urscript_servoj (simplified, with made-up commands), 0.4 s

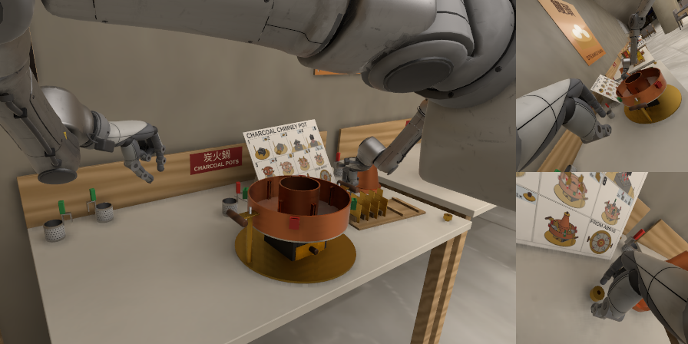R joints 61 49 -122 57 28 -20 121, 727 -478 27, -1 0 -100, 90 -43 -1, 26, tips 14 21 134, 16 80 135, 7 47 80, -11 43 71. L joints 58 92 -97 103 9 38 56, 547 359 319, 18 -39 -91, -38 82 -42, 8, tips 16 -33 134, 17 -67 136, 7 -47 80, -11 -43 71. Torso joints 856. Base. Camera -148 594 577, 76 -55 -34, -57 -82 3
right: servoj([1.0619, 0.8490, -2.1268, 1.0001, 0.4961, -0.3430, 2.1058])
right: rq_move(191)
right: set_thumb([0.014, 0.021, 0.134])
right: set_index([0.016, 0.080, 0.135])
right: set_middle([0.007, 0.047, 0.080])
right: set_ring([-0.011, 0.043, 0.071])
left: servoj([1.0201, 1.6113, -1.6901, 1.7934, 0.1560, 0.6563, 0.9788])
left: rq_move(236)
left: set_thumb([0.016, -0.033, 0.134])
left: set_index([0.017, -0.067, 0.136])
left: set_middle([0.007, -0.047, 0.080])
left: set_ring([-0.011, -0.043, 0.071])
set_torso([0.856])
set_base([0.000, 0.000, 0.0000])

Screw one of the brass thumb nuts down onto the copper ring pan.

right: servoj([1.0450, 0.8357, -2.1161, 0.9740, 0.4902, -0.3375, 2.1058])
right: rq_move(193)
right: set_index([0.016, 0.079, 0.135])
right: set_ring([-0.011, 0.044, 0.071])
left: set_index([0.016, -0.067, 0.136])
left: set_ring([-0.011, -0.044, 0.071])
set_base([0.000, 0.000, 0.0003])
